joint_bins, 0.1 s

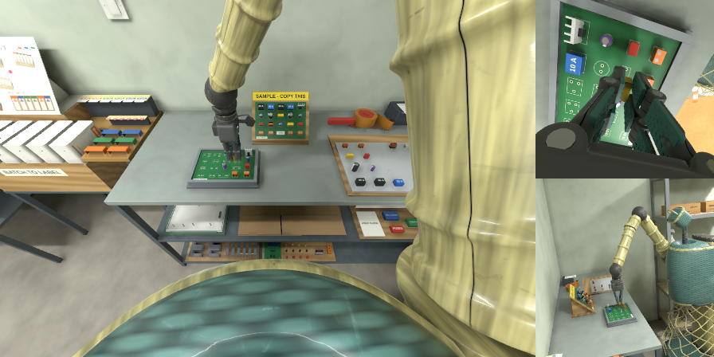R joints 148 -10 27 107 -10 -41 131, 642 79 94, -1 -1 -100, -100 8 1, 11. Torso joints 509. Base. Camera 128 -6 553, 65 -5 -76, -7 -100 0

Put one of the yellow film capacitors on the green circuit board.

128 127 128 128 128 128 128 1 128 128 128 128
